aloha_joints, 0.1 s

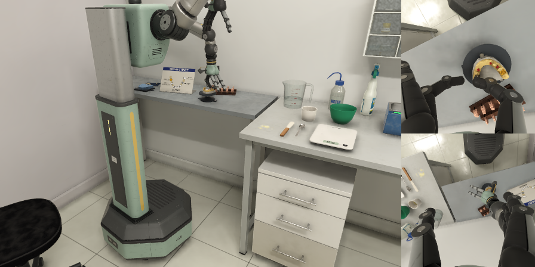R joints 162 42 -125 124 -81 50 69, 385 -235 1226, 0 -1 -100, 0 100 -1, 126, tips 0 -75 145, 23 74 147, 0 74 147, -23 74 147. L joints 96 -10 -113 79 -65 11 74, 470 -128 873, -2 -5 -100, 29 96 -5, 13, tips 0 17 129, 23 -103 129, 0 -14 130, -23 -102 129. Torso joints 745. Base. Camera -854 -1210 1350, 68 61 -41, 66 -75 -1
[1.678, -0.172, -1.969, 1.384, -1.130, 0.195, 1.287, 0.10, 0.000, 0.017, 0.129, 0.023, -0.103, 0.129, 0.000, -0.014, 0.130, -0.023, -0.102, 0.129, 2.819, 0.733, -2.175, 2.159, -1.410, 0.880, 1.212, 1.00, 0.000, -0.075, 0.145, 0.023, 0.074, 0.147, 0.000, 0.074, 0.147, -0.023, 0.074, 0.147, 0.745, 0.000, 0.000, 0.000]

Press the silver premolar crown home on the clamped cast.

[1.709, -0.142, -1.956, 1.426, -1.135, 0.208, 1.298, 0.11, 0.000, 0.017, 0.129, 0.023, -0.104, 0.129, 0.000, -0.015, 0.130, -0.023, -0.103, 0.130, 2.821, 0.732, -2.172, 2.161, -1.410, 0.882, 1.215, 1.00, 0.000, -0.075, 0.145, 0.023, 0.074, 0.147, 0.000, 0.074, 0.147, -0.023, 0.074, 0.147, 0.745, 0.000, 0.000, 0.001]
